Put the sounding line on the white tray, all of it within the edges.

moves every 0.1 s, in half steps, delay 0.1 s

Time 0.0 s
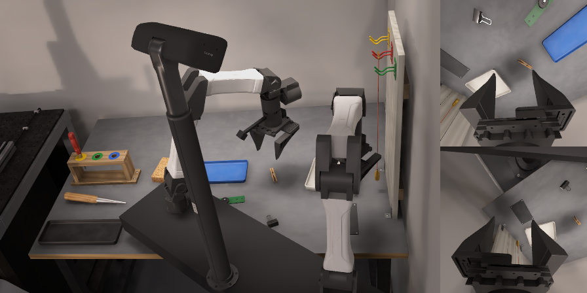C538 R538761514499600501428499570075 L492779579500600501429499570075

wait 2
L511486498502504490500
L521470497507508481500
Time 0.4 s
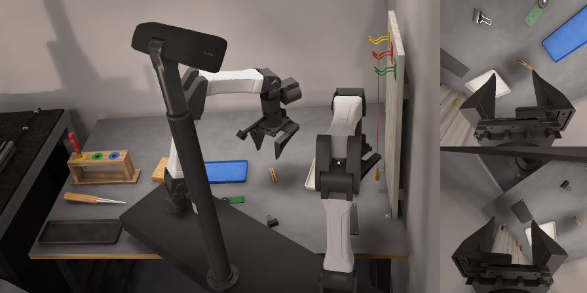C538 R538761514499600501429499570075 L492779579500600501429500570075

L533452495510512469500
L539440490512516462500
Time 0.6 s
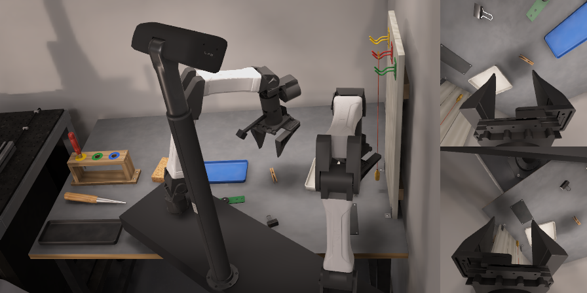C538 R538761514499600501429499570075 L494776579508600503431503572075

L545430487514518461500
L549426486512518462500
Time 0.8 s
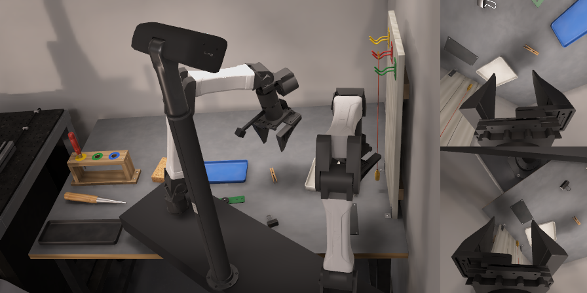C538 R538761514499600501428499570075 L499770578521598507435508576075

L550426485512518462500
L556420488512518460500
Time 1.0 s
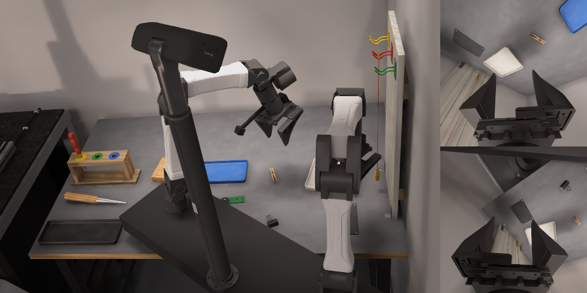C538 R538761514499600501428499570075 L503764577531595509441512580075

L556412488514518458500
L559408488514518455500
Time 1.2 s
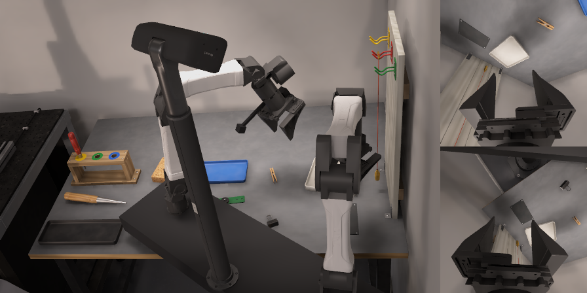C538 R538761514499600501428499570075 L508758576543590510447516583075

L557410486514518455500
L556412488514518458500
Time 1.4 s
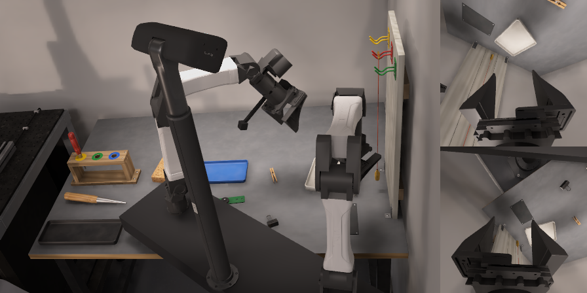C538 R538761514499600501428499570075 L513750575555583512454519587075

L556410488514518458500
L556408488514518458500
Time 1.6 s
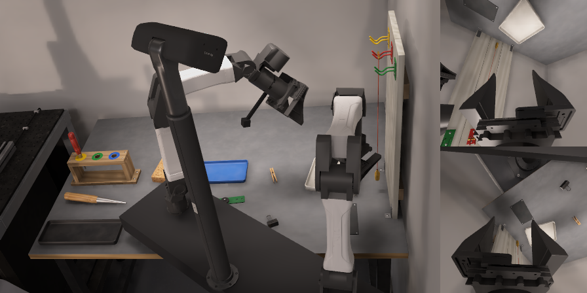C538 R538761514499600501428499570075 L518743574566575511461520590075

L555408486514518458500
L555406483514518458500
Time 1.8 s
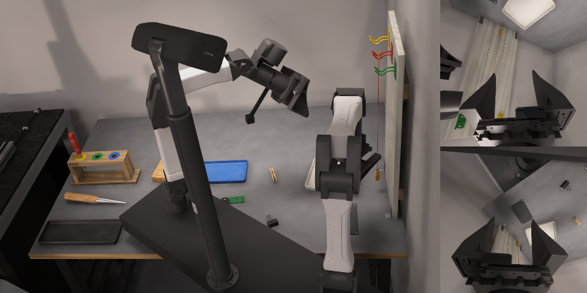C538 R538761514499600501428499570075 L523736573575566511468521592075

L553406482514518455500
L553406482514518455500
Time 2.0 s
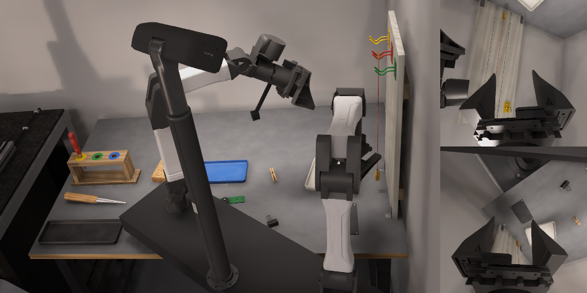C538 R538761514499600501428499570075 L529729572583555509476521595075

L553408482515518457500
L552410483514518458500
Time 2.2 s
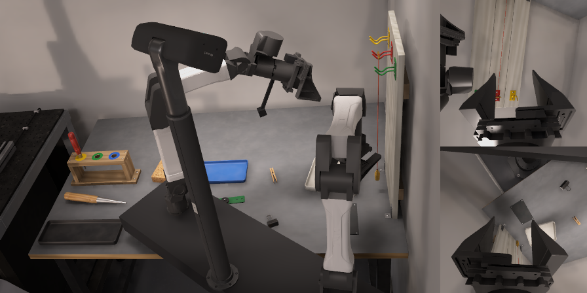C538 R538761514499600501428499570075 L534722570590543506484520597075

L553410482514518458500
L558414484514518458500
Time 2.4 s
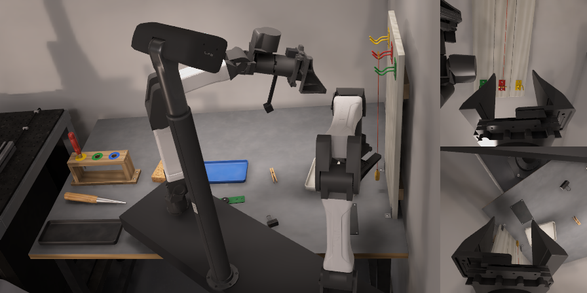C538 R538761514499600501428499570075 L538714569595531503491517598075

L560424484514518461500
L560432484513518464500
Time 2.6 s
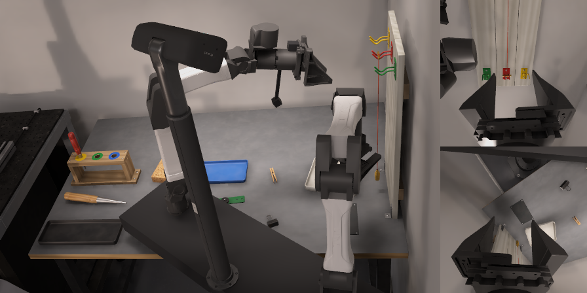C538 R538761514499600501428499570075 L544705568599517499499513599075

L556440485513518464500
L549446486514518461500
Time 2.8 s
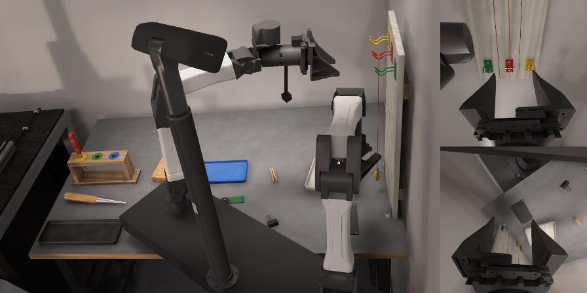C538 R538761514499600501428499570075 L549699567600506494505509599075

L538458488512514468500
L525474489508512476500
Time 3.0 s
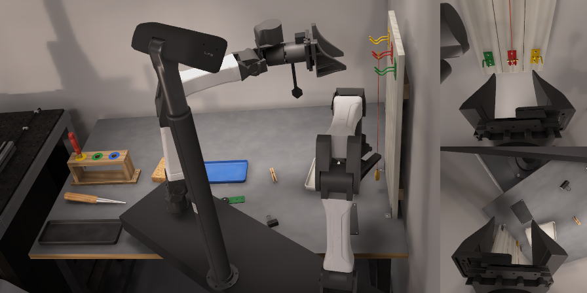C538 R538761514499600501428499570075 L553694565599493489512504599075

L516494497505506488500
hold
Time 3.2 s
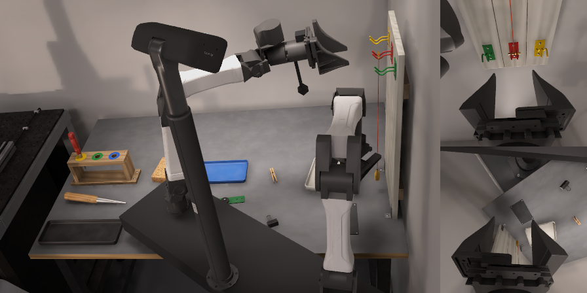C538 R538761514499600501428499570075 L555691565598486486515501599075

L507514499501502501500
hold
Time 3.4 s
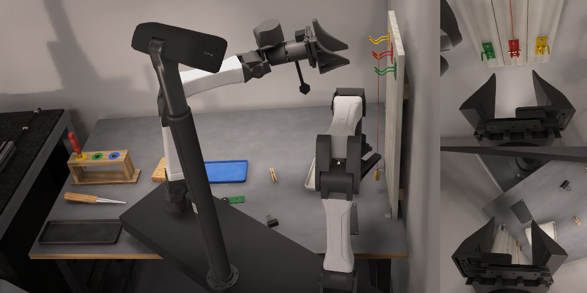C538 R538761514499600501428499570075 L555690565598485485515500599075

hold
hold
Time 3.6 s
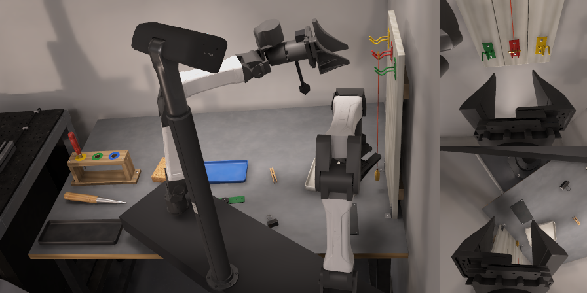C538 R538761514499600501428499570075 L555690565598485485515500599075

hold
hold
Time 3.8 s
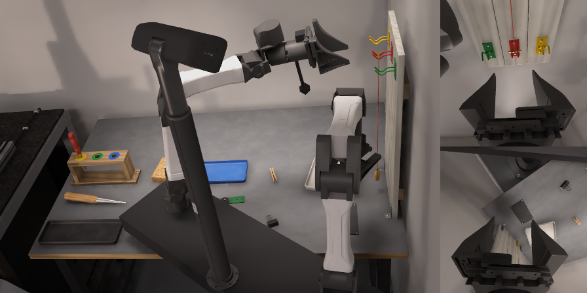C538 R538761514499600501428499570075 L555690565598485485515500599075

hold
L511516501
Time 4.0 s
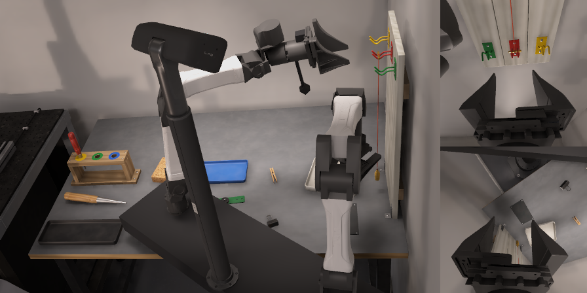C538 R538761514499600501428499570075 L555690565598485485515500599075

L526518499
L541518498501500501495
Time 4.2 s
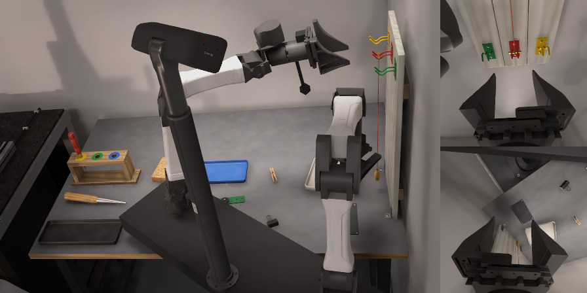C538 R538761514499600501428499570075 L556691564598486485515500599075

L553512496
L557506492501502499491
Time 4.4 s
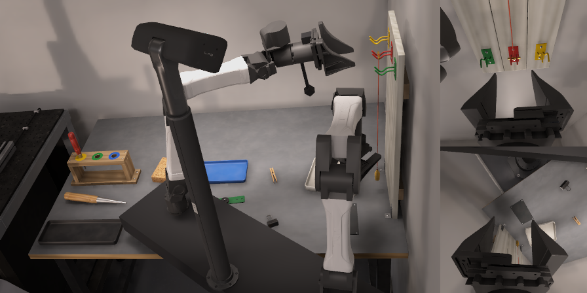C538 R538761514499600501428499570075 L560694565598487485515500599070

L560502492
L560504492500500500492
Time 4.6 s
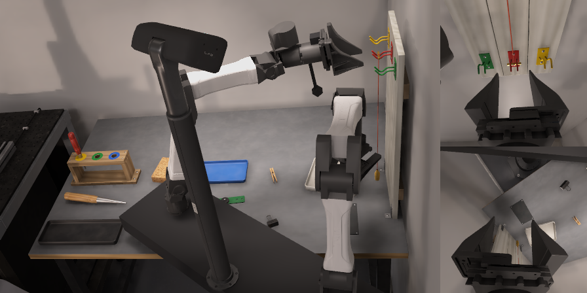C538 R538761514499600501428499570075 L565694564598486484516500599062

L556508493
L550510493501500501497
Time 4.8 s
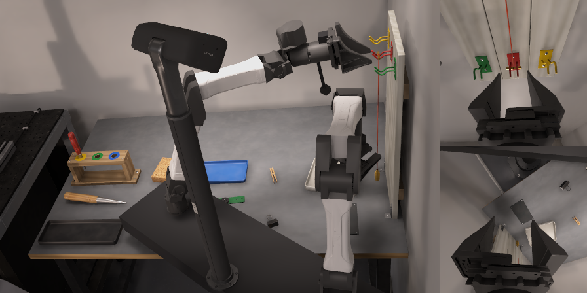C538 R538761514499600501428499570075 L571693563598485484516500599054

L540512494
L530514495
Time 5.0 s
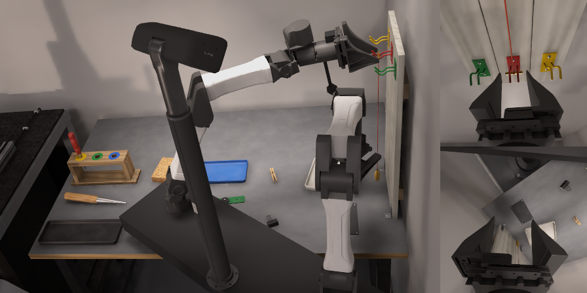C538 R538761514499600501428499570075 L575693563598485484516499599051

hold
hold
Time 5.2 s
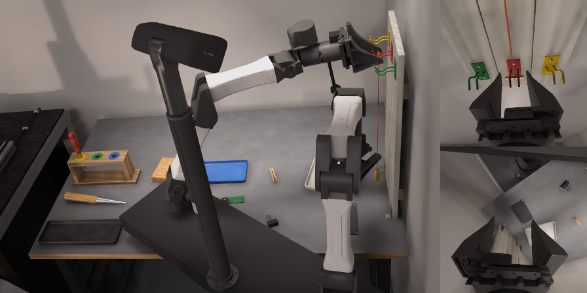C538 R538761514499600501428499570075 L577694562598485484516499599051

hold
L507508499499498501478
